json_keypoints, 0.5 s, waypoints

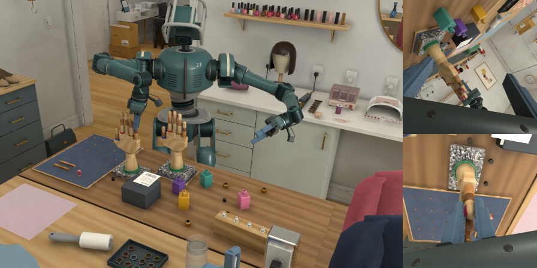R 529 -205 253, -2 -16 -99, 99 -13 0, 14. L 545 305 212, 37 -85 -38, 72 0 70, 100. Base. Camera 2016 -13 960, -89 5 -45, 4 100 3
{"right": {"points": [531.3, -185.6, 371.1, 511.8, -203.0, 252.8, 545.8, -207.5, 252.8]}, "left": {"points": [501.5, 406.6, 257.2, 588.2, 304.4, 253.7, 502.5, 304.6, 170.1]}, "base": [0.0, 0.0, 0.000]}

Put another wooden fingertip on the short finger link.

{"right": {"points": [531.5, -185.5, 370.9, 504.6, -201.9, 252.5, 553.4, -208.7, 252.6]}, "left": {"points": [501.6, 406.5, 257.5, 587.9, 303.9, 253.8, 502.3, 304.8, 170.1]}}
